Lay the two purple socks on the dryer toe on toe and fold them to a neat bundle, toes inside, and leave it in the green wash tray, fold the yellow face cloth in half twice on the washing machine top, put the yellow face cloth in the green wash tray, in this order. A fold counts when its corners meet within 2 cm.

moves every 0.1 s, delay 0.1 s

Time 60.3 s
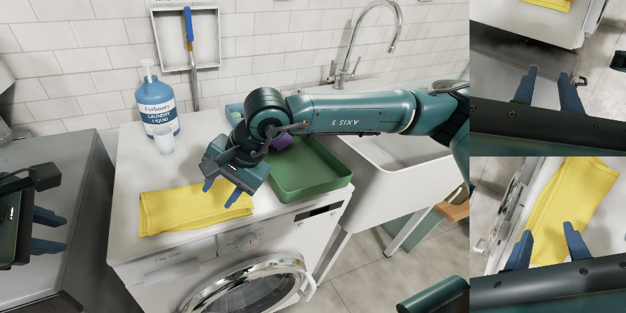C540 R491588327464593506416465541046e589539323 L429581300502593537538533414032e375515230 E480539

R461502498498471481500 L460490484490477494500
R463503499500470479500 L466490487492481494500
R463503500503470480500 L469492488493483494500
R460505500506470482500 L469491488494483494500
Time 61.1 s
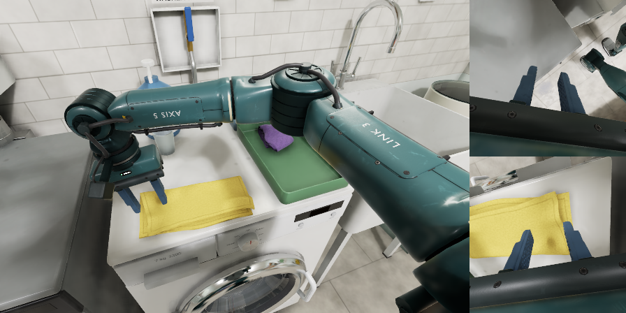C540 R458593326513599503405513471046e527533325 L401574289505598517582505443032e372524210 E480539

R486515496 L491497497498495498500
R494509498 L496499499
L499500500500499500500
hold
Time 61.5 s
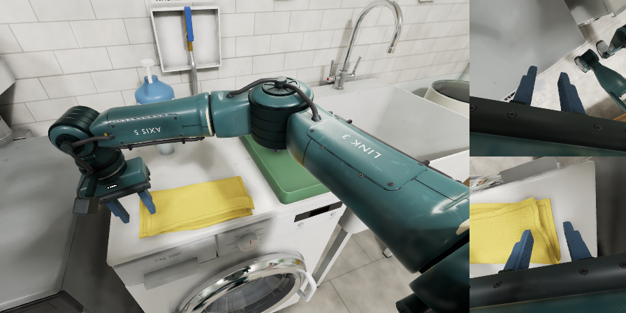C540 R451599324513599503406514469046e519537322 L396572288508599515587500451032e371525207 E480539

hold
R507500495500500503487
R514499489499500505500
R518498487498500506500
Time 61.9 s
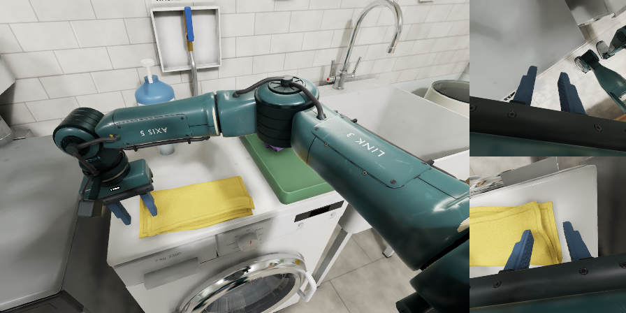C540 R454599322510599503405511469040e521537323 L396573288508599515587500451032e371525207 E480539

R517499488498500506500
R510500493498501504500
R503500497
R500500499
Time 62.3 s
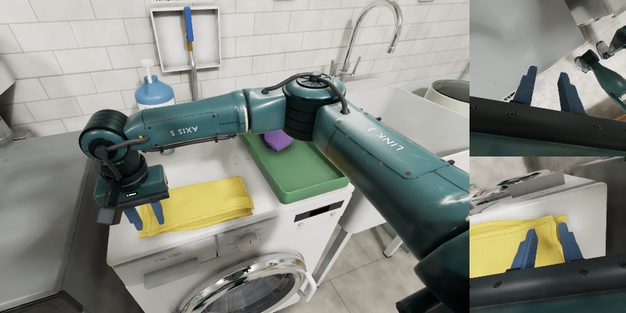C540 R459599318503600501405503470033e531537327 L396572288508599515587500451032e371525207 E480539

hold
R500502501
R500509501
R500517500
